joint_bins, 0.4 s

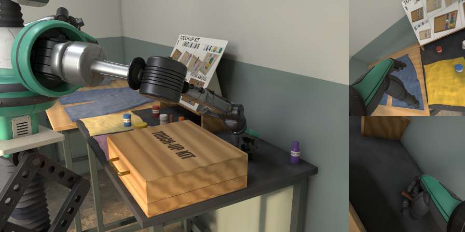R joints 74 75 -97 81 84 -26 7, 527 -465 1, 0 1 -100, 100 6 0, 13, tips 17 27 106, 17 67 107, 6 44 74, -10 40 66, -21 39 60. L joints 88 77 -67 120 -107 78 -138, 479 287 283, 0 0 -100, -100 1 0, 96, tips 15 12 123, 21 -106 124, 4 -106 125, -13 -107 122, -28 -104 102. Torso joints 285. Base. Camera -412 -1020 509, 70 64 -31, 66 -75 -3

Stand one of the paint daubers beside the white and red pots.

126 126 128 125 129 131 127 35 128 128 128 128 128 128 128 128 128 128 128 128 128 128 128 128 128 128 128 128 128 128 255 128 128 128 128 128 128 128 128 128 128 128 128 128 128 128 128 128 128 128
